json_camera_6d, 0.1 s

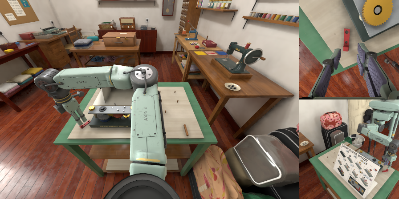R -381 105 580, -1 73 68, 88 34 -34, 36. Camera 1316, 0 -74 -67
{"arm": {"position": [-0.381, 0.105, 0.580], "rotation": [0.481, -0.594, 0.644, 0.876, 0.337, -0.344], "gripper": 0.036}}

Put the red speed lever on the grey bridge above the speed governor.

{"arm": {"position": [-0.386, 0.123, 0.602], "rotation": [0.502, -0.582, 0.640, 0.865, 0.336, -0.373], "gripper": 0.036}}
